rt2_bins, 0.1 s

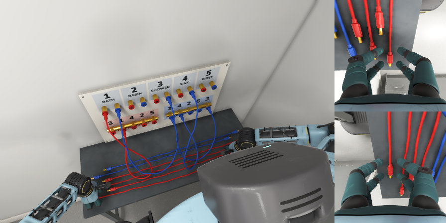R 310 -287 39, 0 0 -100, 100 -2 0, 28, tips 19 -22 131, 19 22 131, -19 22 131, -19 -22 131. L 325 388 39, 0 0 -100, -100 2 0, 28, tips 19 22 131, 19 -22 131, -19 -22 131, -19 22 131. Base. Camera 53 144 970, 55 -18 -82, -29 -96 1

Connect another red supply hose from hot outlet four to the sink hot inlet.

0 128 129 126 128 128 127 192 128 128 128 128 128 128 128 128 128 128 128 128 128 128 127 128 128 129 191 128 128 128 128 128 128 128 128 128 128 128 128 128 128 128
